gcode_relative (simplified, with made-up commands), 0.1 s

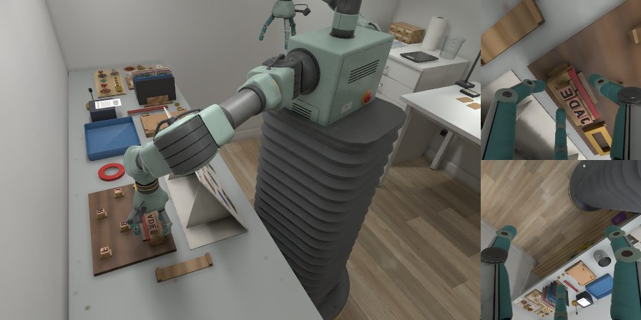R 409 -193 1214, 0 0 -100, 0 100 0, 142, tips 0 -82 147, 71 41 147, -71 41 147. L 161 570 858, -5 -1 -100, 34 94 -2, 70, tips 0 56 146, 31 -18 146, -31 -18 147. Base. Camera -451 821 1591, 58 -55 -61, -67 -74 4

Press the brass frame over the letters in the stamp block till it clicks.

T2 G91 G1 X14.1 Y-6.1 Z7.1 A0.0 B-0.2 C0.0 S69.2
